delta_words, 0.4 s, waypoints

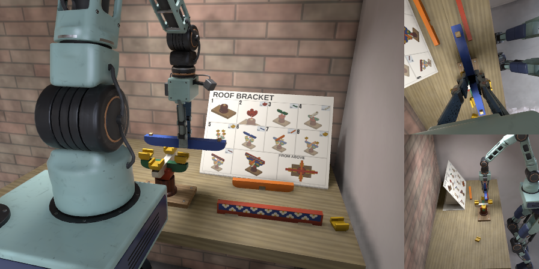R -49 311 804, 0 100 -1, -24 -1 -97, 20. Base. Camera 524, 0 35 94, 100 0 0

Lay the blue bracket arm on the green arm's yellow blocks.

R left 60 up 5 away 33 tipaway 0 close 8 B500500500
